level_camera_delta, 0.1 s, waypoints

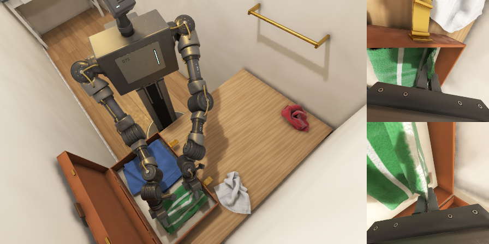R -239 1061 36, 15 81 -57, 53 -55 -65, 5. L -84 1061 159, 15 83 -54, 54 -53 -66, 4. Base. Camera 1927, -12 87 48, 99 14 0

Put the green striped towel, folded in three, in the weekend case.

R480520525511500510495 L480520525505500503496 B500500500
